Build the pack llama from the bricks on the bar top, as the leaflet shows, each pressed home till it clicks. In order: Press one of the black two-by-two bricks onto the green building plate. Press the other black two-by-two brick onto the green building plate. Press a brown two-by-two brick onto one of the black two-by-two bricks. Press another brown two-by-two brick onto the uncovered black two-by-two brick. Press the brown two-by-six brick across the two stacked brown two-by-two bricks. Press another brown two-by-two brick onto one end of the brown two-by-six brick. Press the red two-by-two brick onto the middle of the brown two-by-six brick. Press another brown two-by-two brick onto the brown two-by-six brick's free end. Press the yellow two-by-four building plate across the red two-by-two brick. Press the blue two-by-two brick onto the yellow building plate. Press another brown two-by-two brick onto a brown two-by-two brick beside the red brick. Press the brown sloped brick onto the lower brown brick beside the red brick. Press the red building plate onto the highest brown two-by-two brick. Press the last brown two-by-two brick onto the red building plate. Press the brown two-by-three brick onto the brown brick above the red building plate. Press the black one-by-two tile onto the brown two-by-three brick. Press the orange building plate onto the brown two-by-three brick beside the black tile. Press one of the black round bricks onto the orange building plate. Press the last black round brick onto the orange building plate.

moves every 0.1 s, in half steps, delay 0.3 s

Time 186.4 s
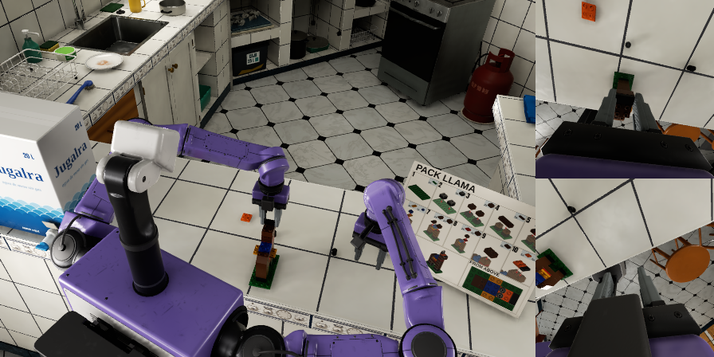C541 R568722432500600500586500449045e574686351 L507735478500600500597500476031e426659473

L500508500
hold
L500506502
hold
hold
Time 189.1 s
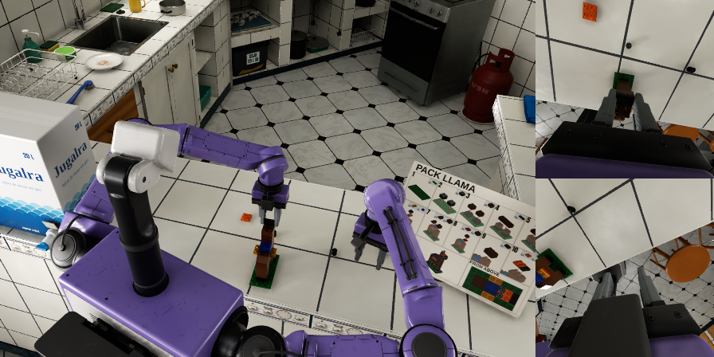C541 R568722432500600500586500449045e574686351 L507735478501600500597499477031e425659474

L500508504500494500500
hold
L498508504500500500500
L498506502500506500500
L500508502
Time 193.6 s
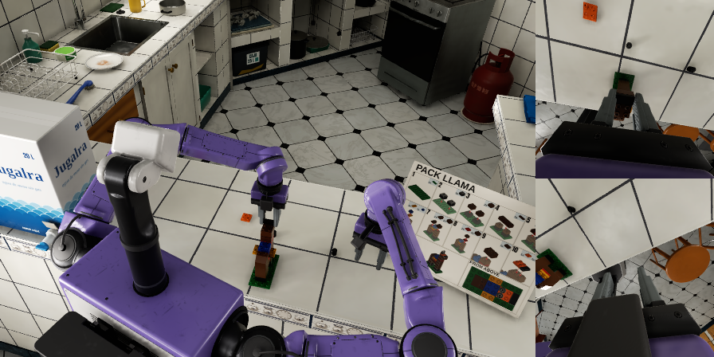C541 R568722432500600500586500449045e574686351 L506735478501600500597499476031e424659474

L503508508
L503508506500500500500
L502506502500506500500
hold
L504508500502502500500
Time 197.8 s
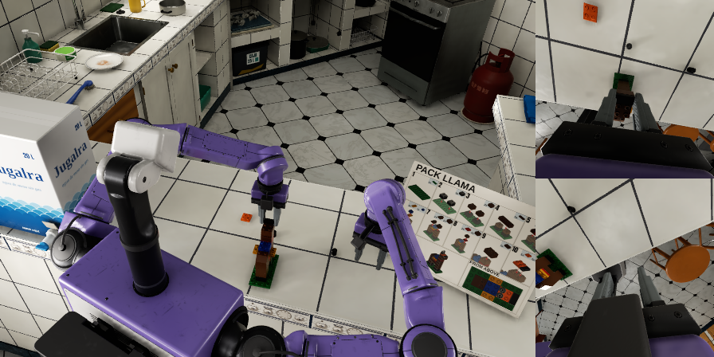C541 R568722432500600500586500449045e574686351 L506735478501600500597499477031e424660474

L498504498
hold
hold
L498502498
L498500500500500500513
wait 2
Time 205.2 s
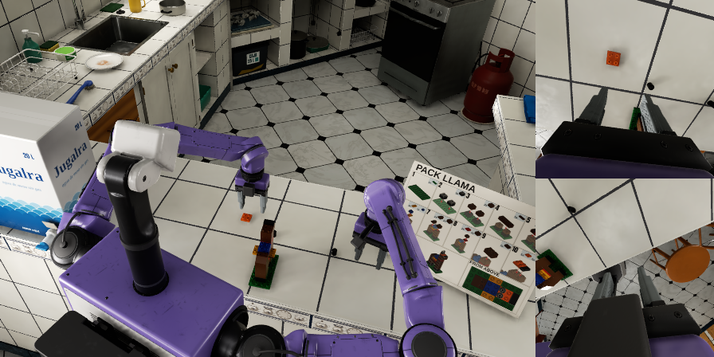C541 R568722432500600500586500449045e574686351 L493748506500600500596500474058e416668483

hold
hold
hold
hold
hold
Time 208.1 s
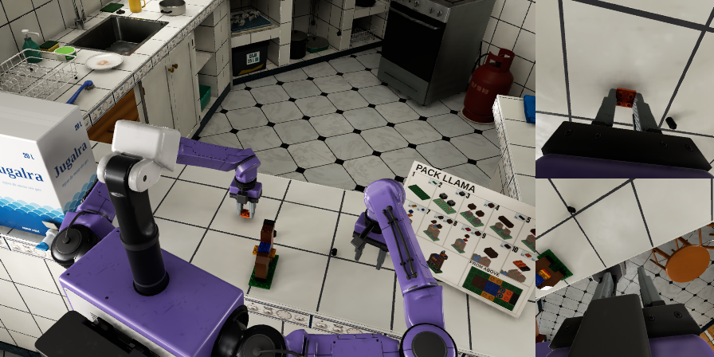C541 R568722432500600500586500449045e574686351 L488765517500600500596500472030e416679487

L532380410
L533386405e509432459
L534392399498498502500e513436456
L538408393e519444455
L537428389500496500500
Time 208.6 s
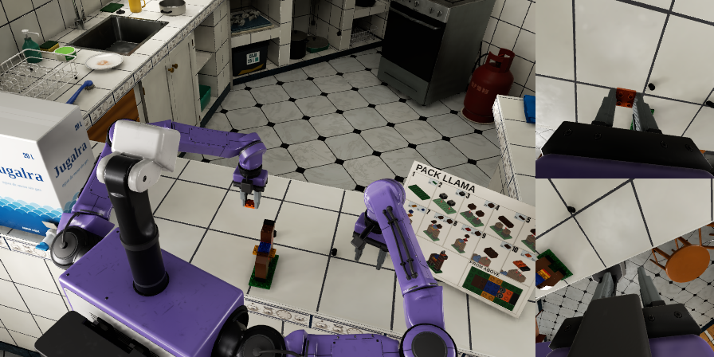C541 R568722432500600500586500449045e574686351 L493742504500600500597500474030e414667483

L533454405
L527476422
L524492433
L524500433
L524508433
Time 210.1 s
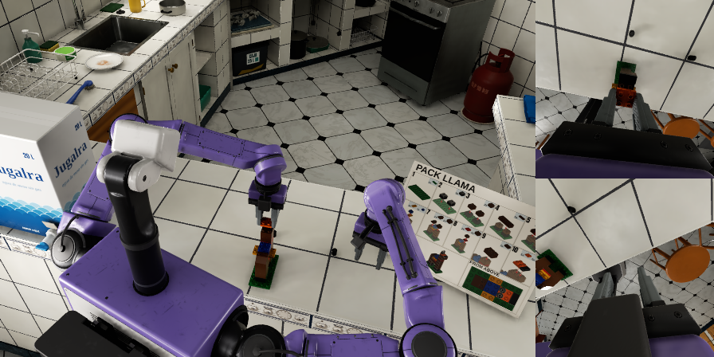C541 R568722432500600500586500449045e574686351 L504728471500600500597500477030e423655472

L498526502
L498522502
L500518502
L500516502
L500516502
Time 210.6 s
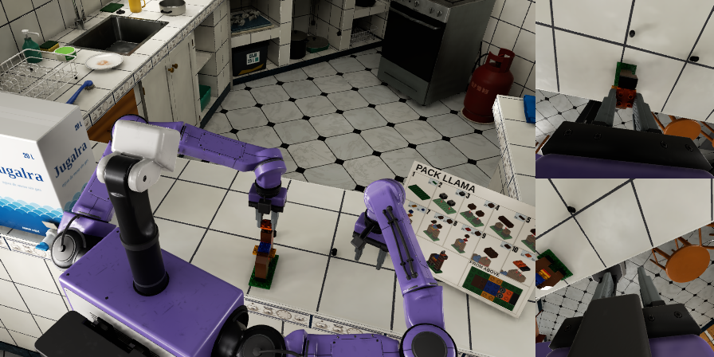C541 R568722432500600500586500449045e574686351 L504731471499600500597501477030e423656472

L500518500
L500522500
L500524500
hold
L500516500
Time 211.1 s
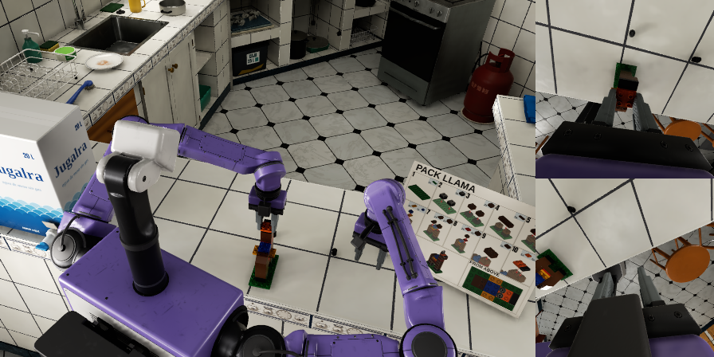C541 R568722432500600500586500449045e574686351 L504734471500600500597500477030e423657473

L500500502
L500498502
hold
hold
hold
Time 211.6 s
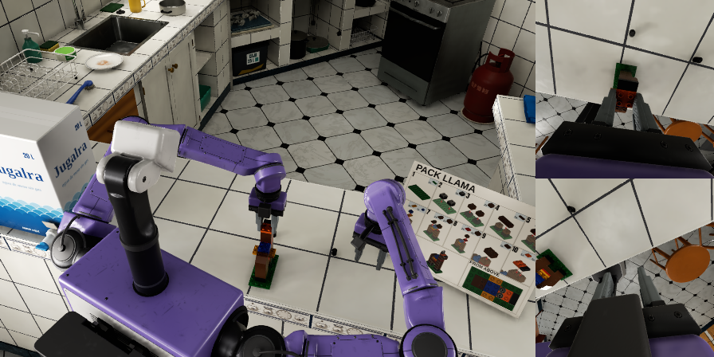C541 R568722432500600500586500449045e574686351 L504735471500600500597500477030e424658473

hold
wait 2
L498496500
hold
hold
L500498498
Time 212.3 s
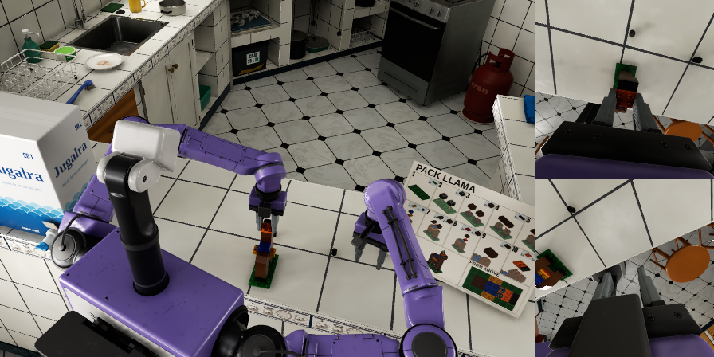C541 R568722432500600500586500449045e574686351 L505735471499600500597501477030e424658473

hold
hold
L500500500500500500514
hold
hold
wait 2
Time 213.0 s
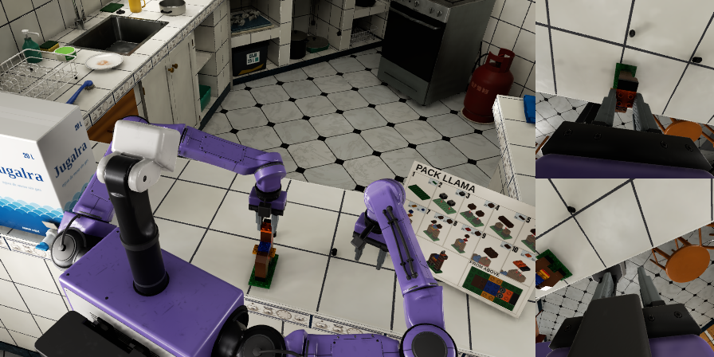C541 R568722432500600500586500449045e574686351 L504734471499600500597500477042e424658473

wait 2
R496512515500498500497 L498480502
R492526531500496500500 L499462506500502500497
R487548560500490500500 L500452520500510500500
R481566581500486500500 L500456536500520500500
R477578599500484500500 L501472546500528500500
R474586608500484500500e496522601 L502486548500532500500
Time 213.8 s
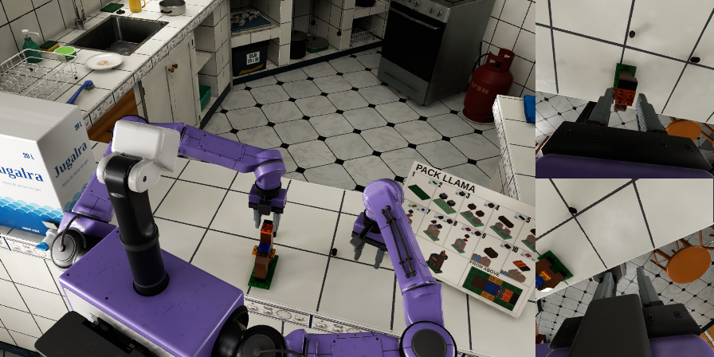C541 R568724434500600500587500450042e574686352 L504731471499600500597501476041e423657473

R475588612502482500500e492530602 L502502550500536500500
R475590612502482500500e486536604 L502512554500542500500
R475590612502482500500e478536607 L503520558500546500500
R473590612502482500500e471538610 L503526560500550500500
R473588612502482500500e464542607 L503530560500550500500
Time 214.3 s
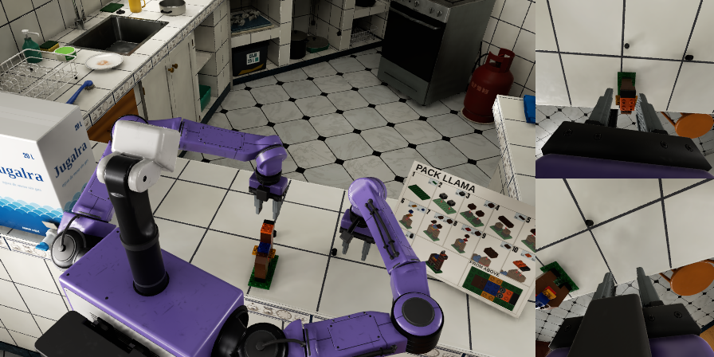C541 R564738453500600499591500459042e574689368 L505727480500600500591500459041e422657473

R474584608502484500500e458544604 L503534560500550500500
R479572591502486500500 L503536558500550500500
R484558568502490498500 L503538556502552500500
R489536544 L502538554502552500500
R495518523502496498500 L502538554502552500500
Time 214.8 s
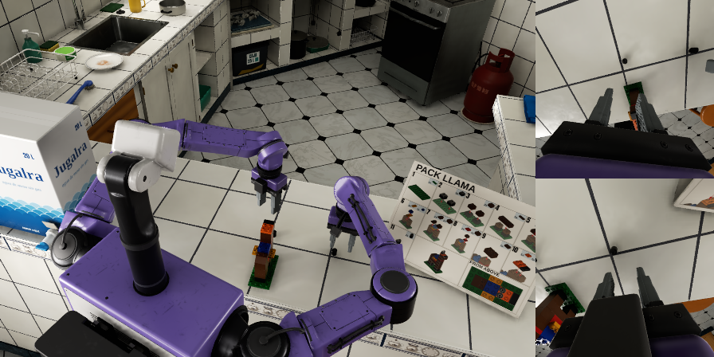C541 R560753471499600499595500469042e569696388 L505731490499600500576500435041e424662476

R497506508502498500500 L502538554500550500500
L502540554500550500500
L502540554500550500500
L502540554500550500500
L502540554500552500500
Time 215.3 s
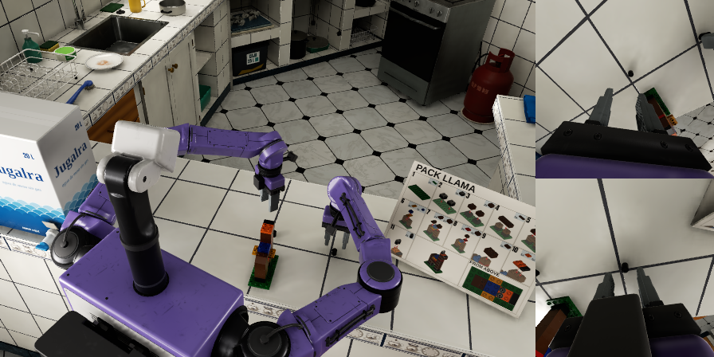C541 R557760480500600499596500473042e564699397 L506739501499600500547500412041e426669479

L502540554500552500500
L502540554502552500500
L503540556502550500500
L503540556502550500500
L502538554500550500500
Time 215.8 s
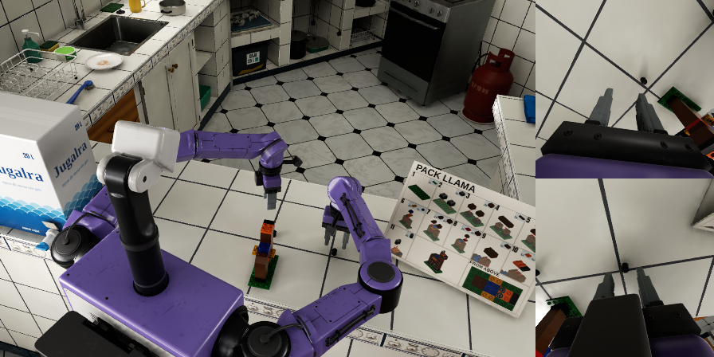C541 R557760480500600500596500473042e564699397 L507747512499600500515500401041e430676480

L502536552500548498500
L501532544500542498500
L502524532500530500500
hold
L501506506502508500500
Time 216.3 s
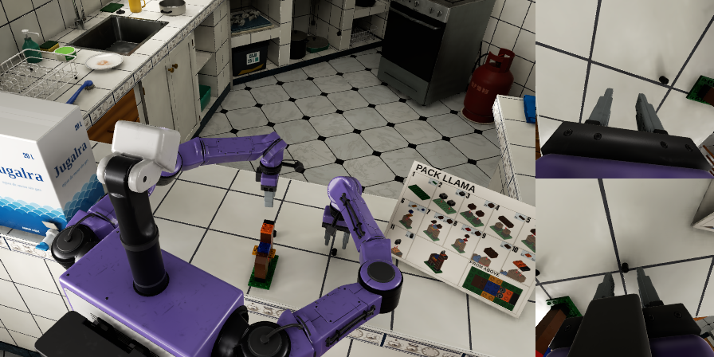C541 R557760480500600500596500473042e564699397 L507754522500600500483500401041e435685480

L500500502
hold
hold
R500518500500500500488
R500538498
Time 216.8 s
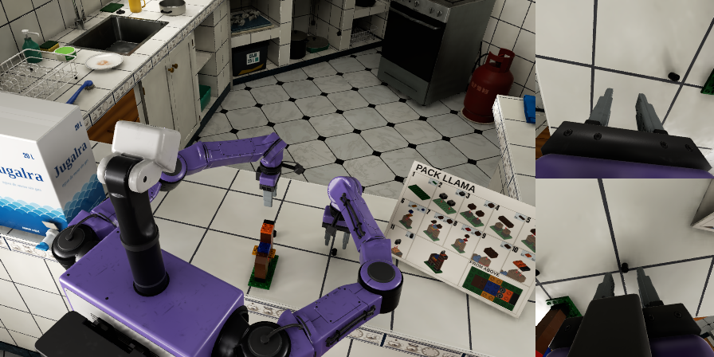C541 R558760480500600500596500473042e564699397 L507757525500600501473501404041e437689480

R500554498
R498556498
R498542498e498524502
hold
hold
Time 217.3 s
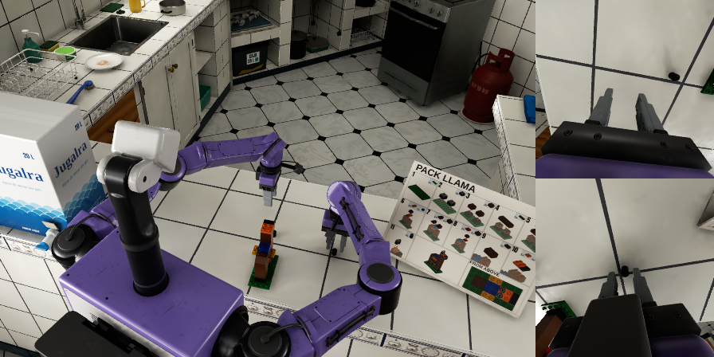C541 R558766480500600500596500473030e564701397 L507757525500600501473501404041e437689480

R500502500500500500470
hold
hold
R500500500
hold
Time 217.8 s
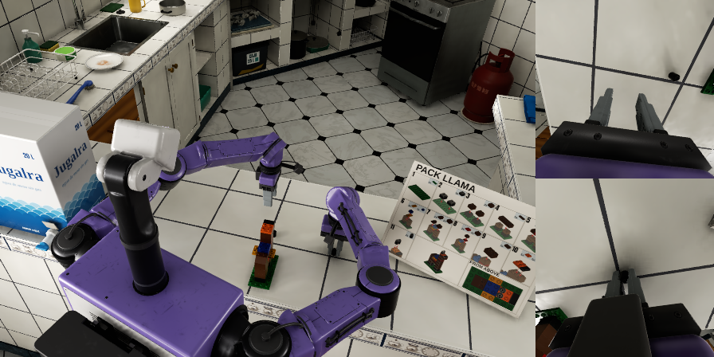C541 R557770480500600500596500473014e564704397 L507757525500600501473501404041e437689480

hold
R500478500
R498454498
R481422496
R461400493e505450489
R430390486e502448496
R407390483500498500500
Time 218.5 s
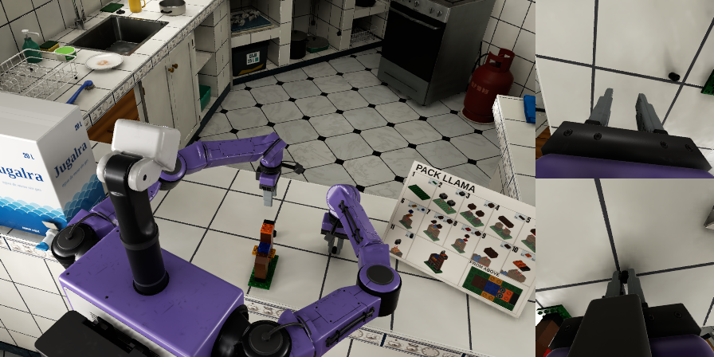C541 R557768480500600500596500473014e564703397 L507757525500600501473501404041e437689480

R393394478
R385398477
R380400476498498500500e481438510
R378402476e476438515
R376404476498498500500e470438518
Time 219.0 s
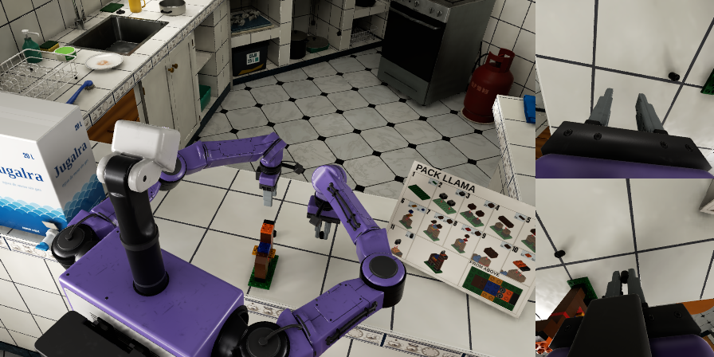C541 R543747478500600501597500474014e564693396 L507757525500600501473501404041e437689480

R378410476e464434520
R383424478500496500500e462442523
R393442478e464454522
R411464482
R432484486
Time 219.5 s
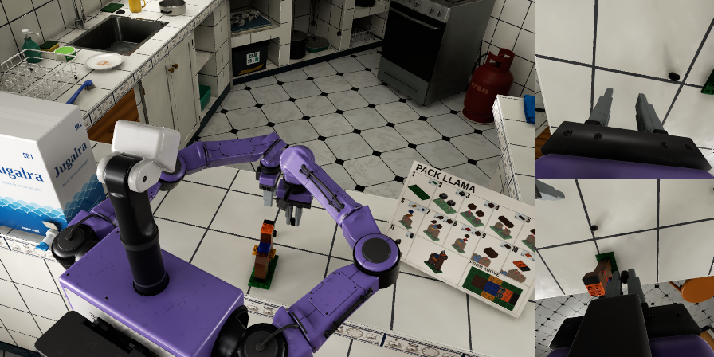C541 R521728474500600500597500475014e560681399 L507757525500600501473501404041e437689480

R444502490
R453514491
R465516492 L500500500
R479510496
hold
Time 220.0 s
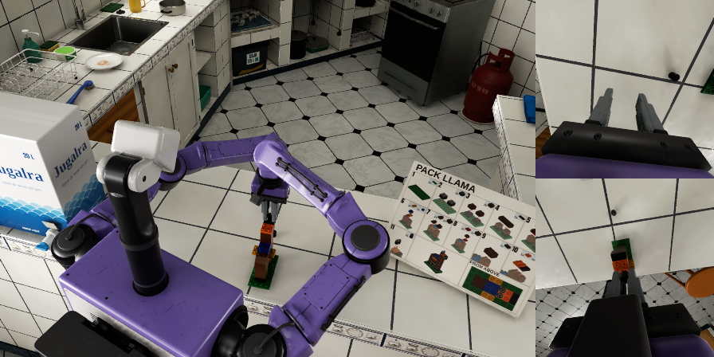C541 R506723471500600500597500476014e554674402 L507757525500600501473501404041e437689480

hold
hold
R500510498
R498520496
R498528496
R500530496e506520503
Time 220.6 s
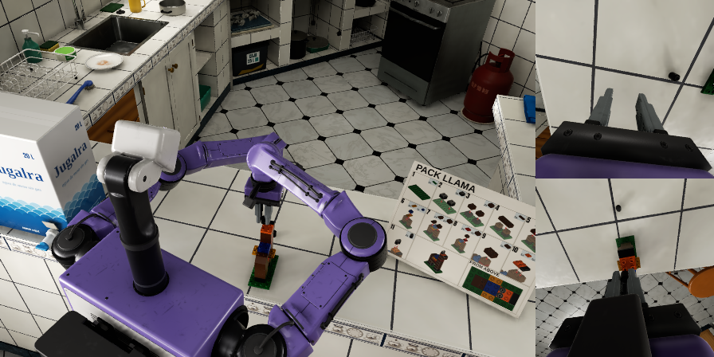C541 R502725470500600500597500476014e553674403 L507757525500600501473501404041e437689480

R500528498
R500524500
R500518500
R500514500
R500514500
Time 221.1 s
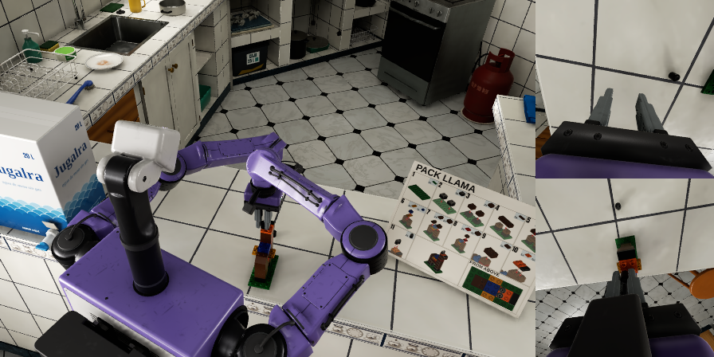C541 R502730470500600500597500476014e554676404 L507757525500600501473501404041e437689480

R500516500
R500512500
R500508500
hold
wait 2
R502504500
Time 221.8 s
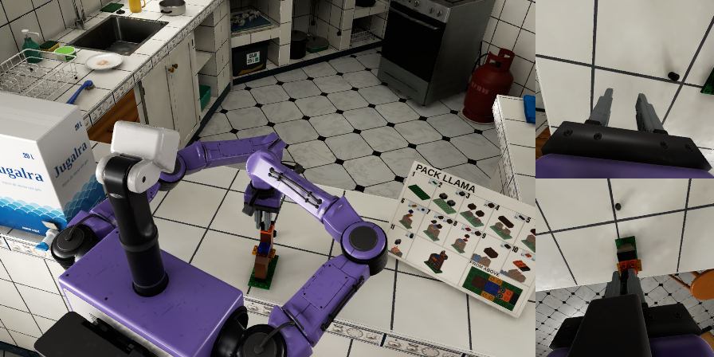C541 R502730470501600501597500476014e554677404 L507757525500600501473501404041e437689480

R502500500
hold
R502502500
R502506500
R500508498
R500510498
R500510498
R500510500
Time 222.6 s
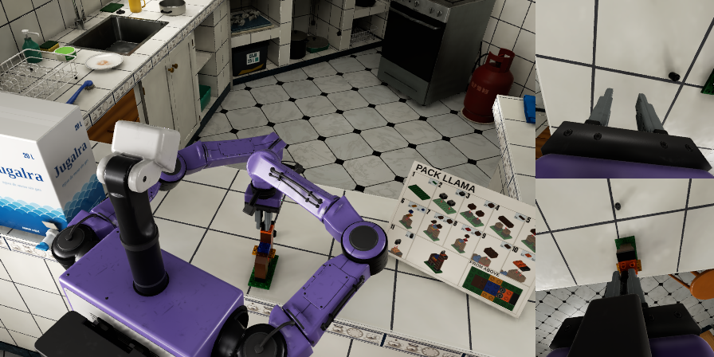C541 R502730470500600500597500476014e554677404 L507757525500600501473501404041e437689480

hold
R500504500
R500500500
hold
hold
hold
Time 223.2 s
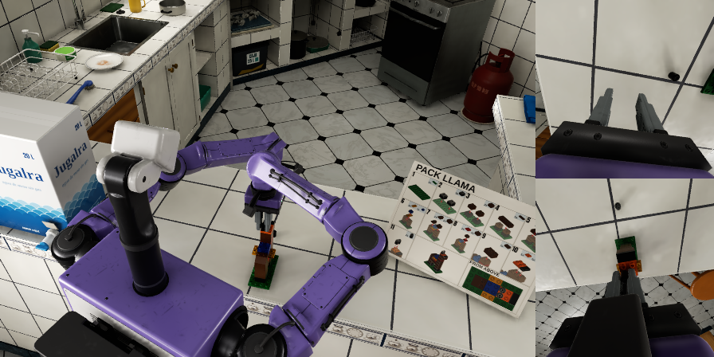C541 R502731470500600500597500476014e554677404 L507757525500600501473501404041e437689480

R500500498500500500515
hold
hold
R500498500
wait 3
R500480500e498496500 L502502484
R503460494e499486494 L506506465
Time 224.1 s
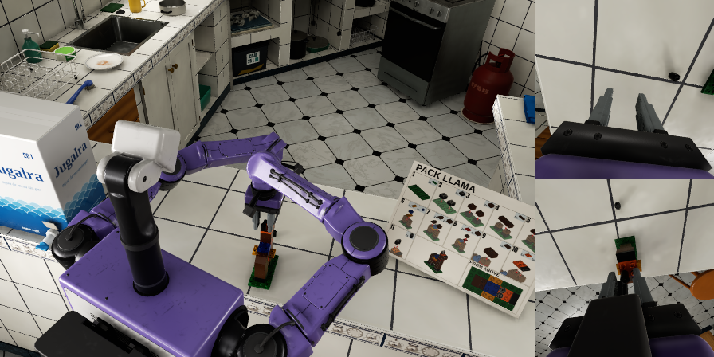C541 R502731469500600500597500476029e554677404 L507757525500600501473501404041e437689480

R511446471 L512510432
R521446439 L517512405
R531460404 L521514387
R542476376e560488398 L520514383
R548488361e565500384 L518512397
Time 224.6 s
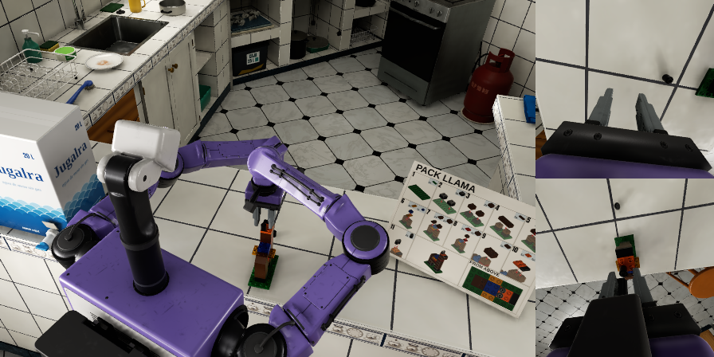C541 R503726468500600500597500476029e554675403 L508758520500600501473501404041e436687480

R549496355e564510374 L513510422
R549498355e555516367 L508506451
R546500360e547520366 Le504492496
R538500379
R531500404
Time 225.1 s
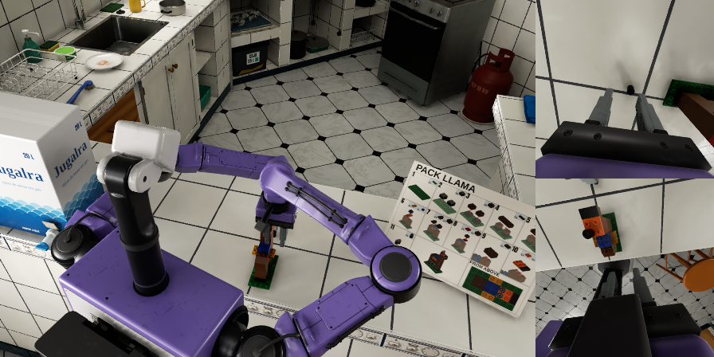C541 R511722445500600501597500476029e565673384 L512760501500600501473501404041e433682481

R519502439
R510502469
R503502488
hold
hold
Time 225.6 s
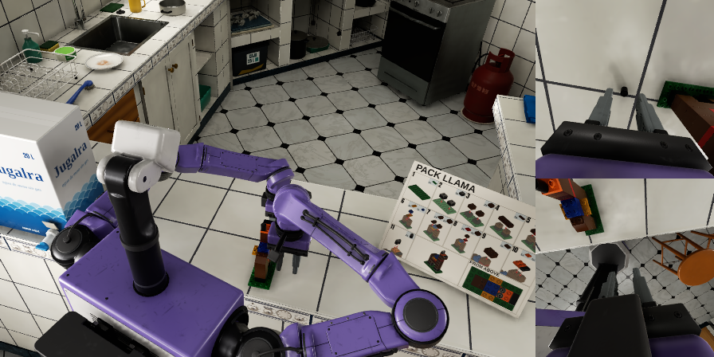C541 R517721426500600501597500476029e572676363 L512760498500600501473501404041e434681480

hold
L500518498500500500488
L500538500
L500554500
L500556500
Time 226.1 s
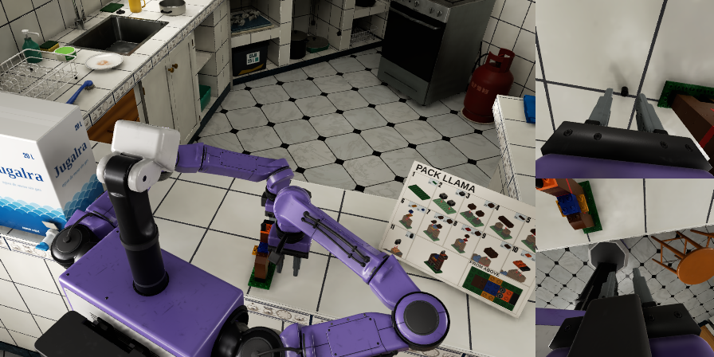C541 R517722425500600500597500476029e572677361 L512760498500600501473501404041e434681480

L500542500
hold
hold
L498502500500500500470
hold
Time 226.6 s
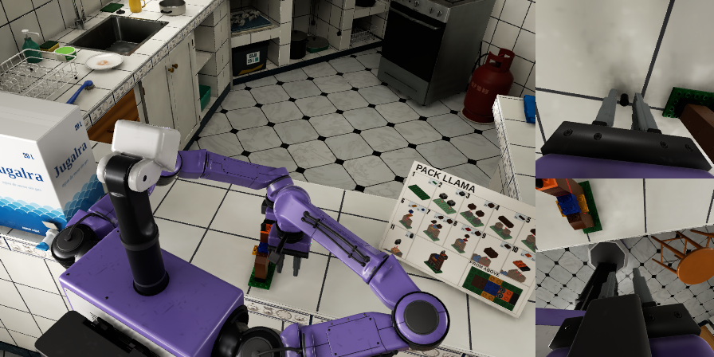C541 R517722425500600500597500476029e572677361 L512769498500600501473501404029e435685481

hold
L500500500
hold
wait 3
L500502500
hold
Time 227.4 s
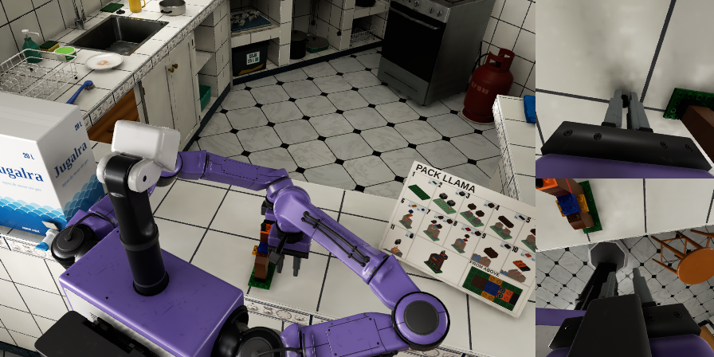C541 R517722425500600500597500476029e572677361 L512770498500600501473501404014e435686481

hold
L500482500
L500458498
L499422492
L498392480
L494374466
L492366453500498500500
L491366443
L491366437e476418471
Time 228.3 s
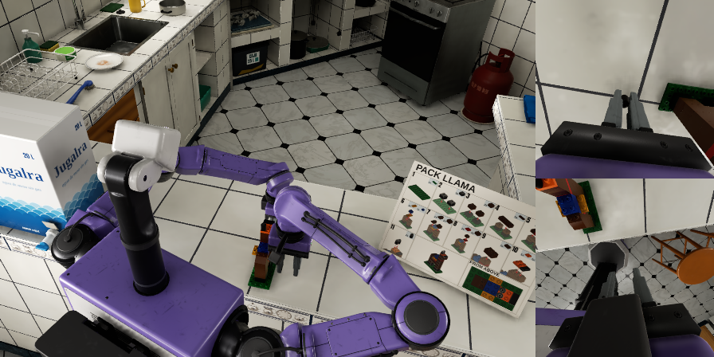C541 R517722425500600500597500476029e572677361 L512763498500600501473501404014e433681480

L490370431498498500500
L489376425
L489398421498498500500
L489426423
L490456433500498502500
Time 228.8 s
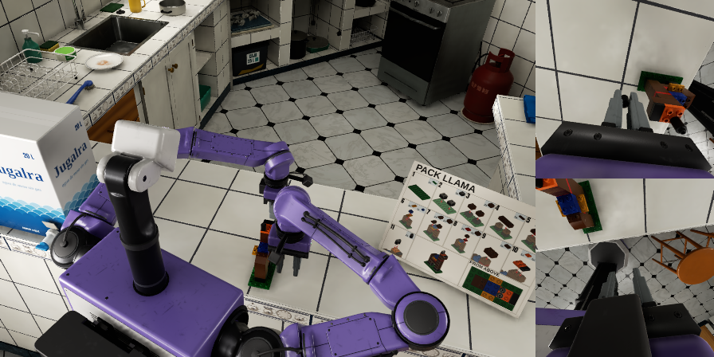C541 R517722425500600500597500476029e572677361 L510736488500600501474501403014e428666477

L491482445
L494500450
L495514456
L496514466
hold
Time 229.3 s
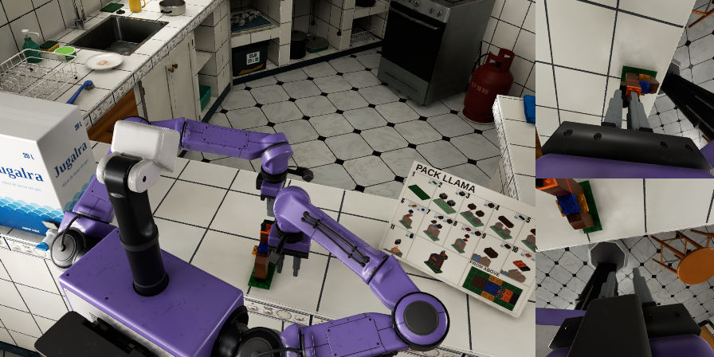C541 R517722425500600500597500476029e572677361 L508722474500600501475501403014e425657472

hold
hold
hold
L498508500500498500500
L498516498
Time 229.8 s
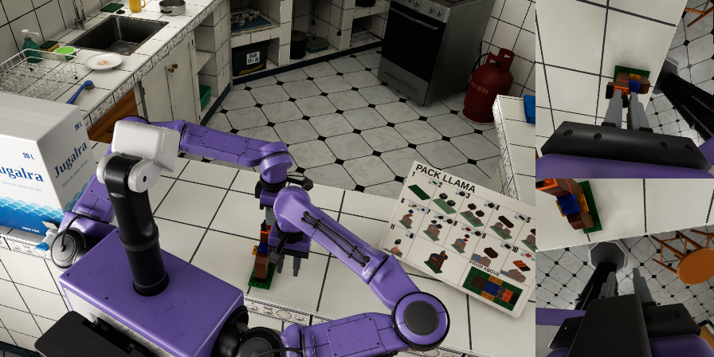C541 R517722425500600500597500476029e572677361 L508724468500600501475501403014e425657472

L498524498
L498528498
L498528498
L496526500
L496522500
L498518500
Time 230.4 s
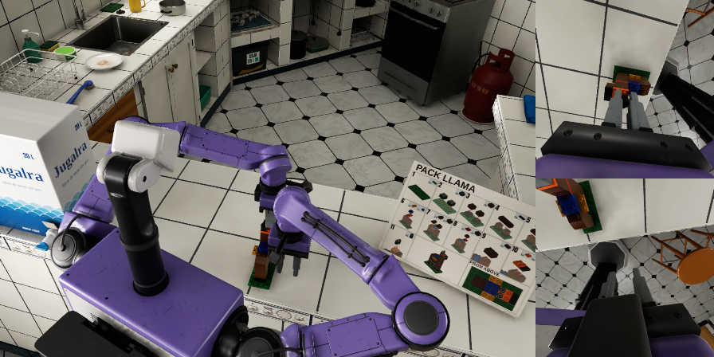C541 R517722425500600500597500476029e572677361 L508726468500600501476501403014e425658472

L500514500
L500514500
L500516500498500500500
hold
L500512500
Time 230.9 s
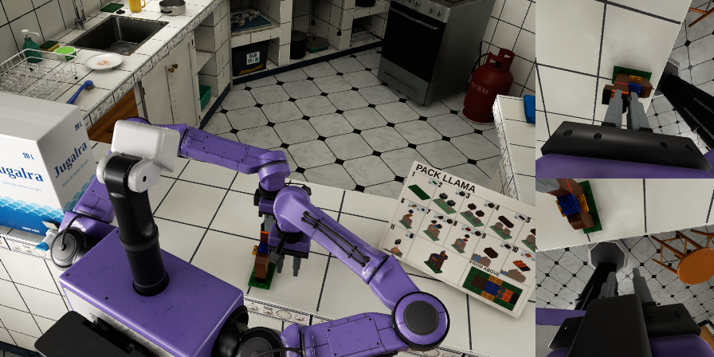C541 R517722425500600500597500476029e572677361 L507730468500600501476501403014e425659474

L500508500
hold
hold
hold
L500504500
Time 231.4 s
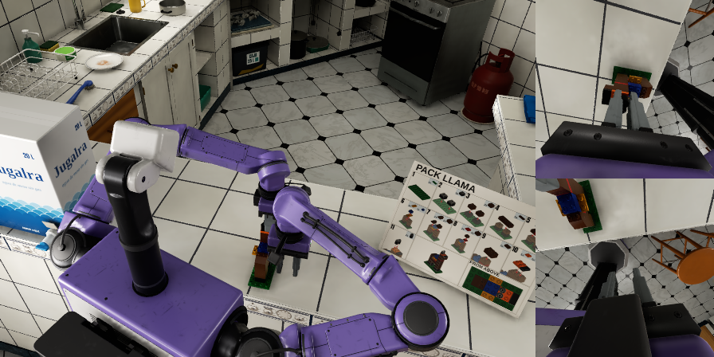C541 R517722424500600500597500476029e572677361 L507730468500600501476501403014e425659474

L500502502
hold
L502504502
L500506502
L500506500
L500508500
L500510500
L500512500
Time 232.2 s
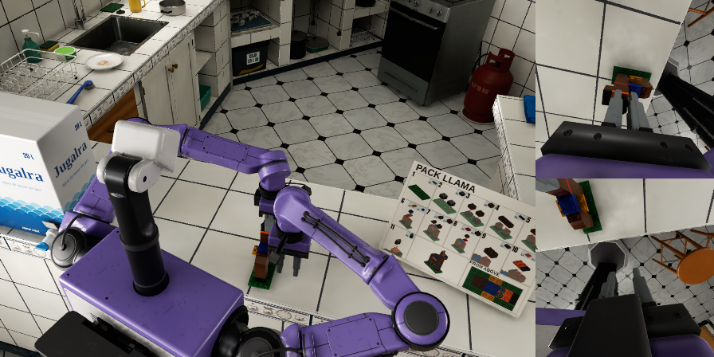C541 R517722425500600500597500476029e572677361 L507730468500600500476500403014e425659474

hold
L500504500
L500500500
hold
hold
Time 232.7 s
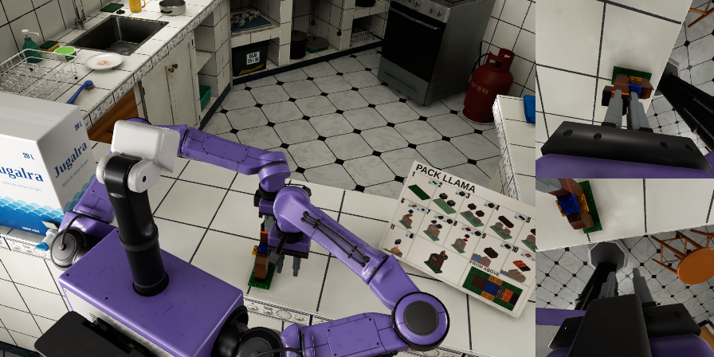C541 R517722424500600500597500476029e572677361 L507731468500600500476500403014e425660474

hold
L500500500500500500515
hold
hold
hold
L500498500
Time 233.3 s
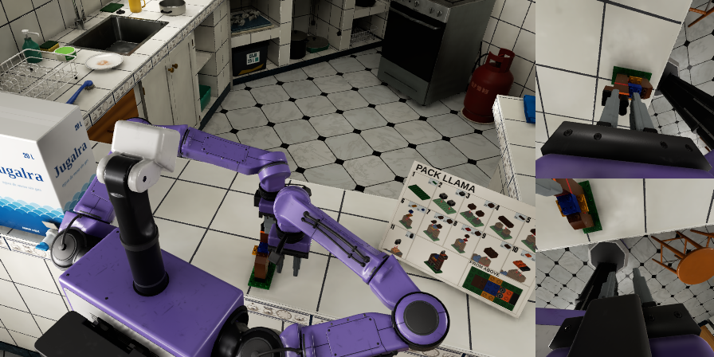C541 R517722425500600500597500476029e572677361 L507731468500600500476500403029e425660474

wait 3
R500500500500500500540 L500482500
R500500500500500500540 L494464501500500500540
R500500500500500500540 L472448501500500500540
R500500500500500500524 L444446501500500500540
L407458501500500500526e408464507
L379476502
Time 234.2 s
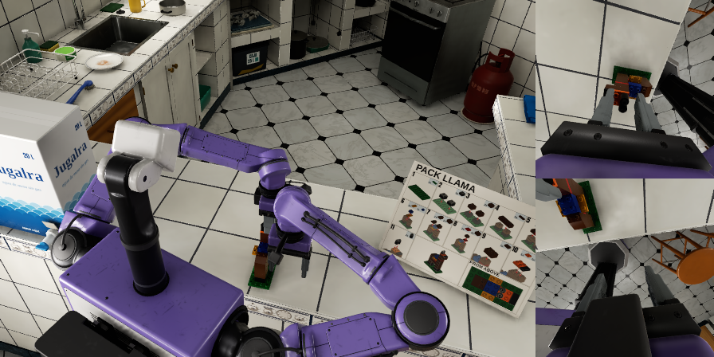C541 R517722425500600500597500476080e572677361 L507728468500600500476500403052e425659474

L364488504
L362496504
L381498502
L407500501
L441500499
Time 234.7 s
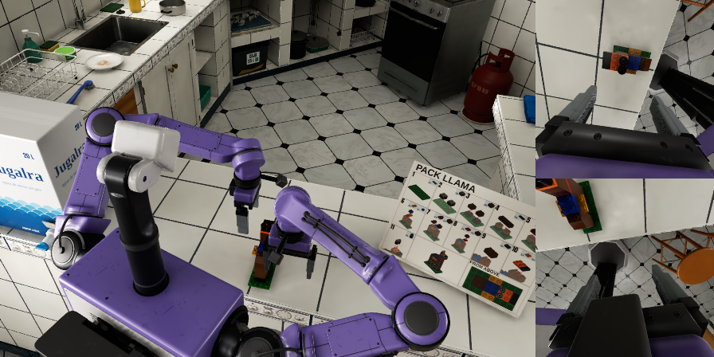C541 R517722425500600500597500476093e572677361 L491722469500600501476501403094e409653475

hold
hold
L496502500
hold
hold
